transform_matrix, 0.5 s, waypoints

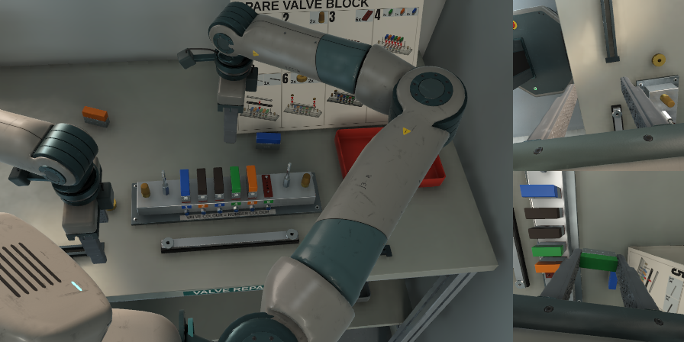R 611 -259 936, 2 1 -100, 99 -16 2, 53. L 382 -2 923, 0 -1 -100, 100 -1 1, 70. Base. Camera -112 -177 1854, 55 -11 -83, -11 -99 5
right matrix: 0.161 0.987 0.017 0.611 0.987 -0.161 0.005 -0.259 0.008 0.016 -1.000 0.936; gripper: 0.053
left matrix: 0.010 1.000 0.005 0.382 1.000 -0.010 -0.010 -0.002 -0.010 0.005 -1.000 0.923; gripper: 0.070
base: 0.000 0.000 0.000

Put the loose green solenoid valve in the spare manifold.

right matrix: 0.013 1.000 0.006 0.518 1.000 -0.013 0.001 -0.329 0.001 0.006 -1.000 0.911; gripper: 0.044
left matrix: 0.005 1.000 -0.004 0.379 1.000 -0.005 0.001 0.009 0.001 -0.004 -1.000 0.929
